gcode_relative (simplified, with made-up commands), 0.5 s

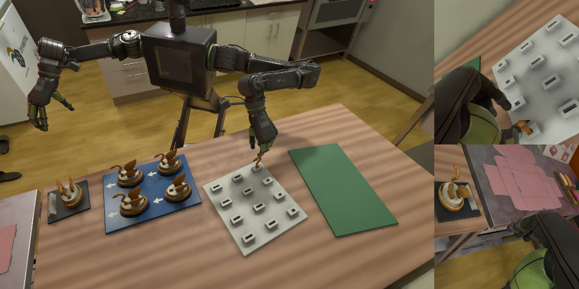R 492 -267 198, 1 0 -100, 100 -8 1, 96, tips 15 -12 123, 21 106 124, 4 106 125, -13 107 122, -28 104 102. L 367 424 137, -1 -2 -100, -69 -72 2, 12, tips 15 -28 124, 15 -66 125, 7 -43 73, -10 -40 66, -21 -39 59. Base. Camera 912 444 728, -65 -19 -73, -30 95 2

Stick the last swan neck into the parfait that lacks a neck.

T1 G91 G1 X-0.1 Y0.1 Z0.1
T2 G91 G1 X-17.4 Y19.5 Z-20.0 A0.8 B-1.1 C0.5 S12.0
